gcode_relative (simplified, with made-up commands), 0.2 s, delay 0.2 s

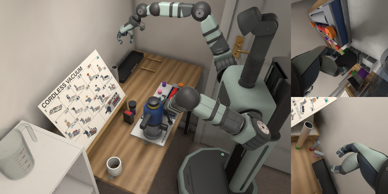R 586 -419 320, -1 -1 -100, 100 0 -1, 40, tips 12 13 104, 20 66 105, 5 65 105, -8 34 55. L 446 -158 72, 83 -25 -51, 41 88 24, 25, tips 11 -20 104, 19 -59 105, 5 -57 104, -9 -37 47. Base. Camera 489 776 1092, -1 -70 -71, -100 1 0

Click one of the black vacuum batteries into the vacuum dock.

T1 G91 G1 X0.3 Y-0.3 Z-0.4 A0.0 B0.0 C0.0 S39.4
T2 G91 G1 X0.0 Y0.1 Z-0.4 A0.0 B0.0 C0.0 S9.8
